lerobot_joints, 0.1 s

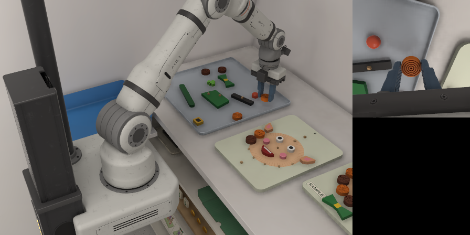R joints -16 46 87 0 47 -3, 645 174 898, 0 0 -100, 33 -94 0, 33. Torso joints 521. Base. Camera -240 -937 1808, 35 73 -58, 89 -45 -3
{"j1.pos": -16.4, "j2.pos": 45.6, "j3.pos": 87.0, "j4.pos": 0.3, "j5.pos": 47.2, "j6.pos": -3.0, "grip.pos": 30, "t1.pos": 521.1, "forward.pos": 0.0, "left.pos": 0.0, "turn_left.pos": 0.0}

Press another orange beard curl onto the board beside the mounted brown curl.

{"j1.pos": -14.0, "j2.pos": 40.1, "j3.pos": 97.7, "j4.pos": 0.4, "j5.pos": 42.1, "j6.pos": -5.0, "grip.pos": 0, "t1.pos": 521.1, "forward.pos": 0.0, "left.pos": 0.0, "turn_left.pos": 0.0}
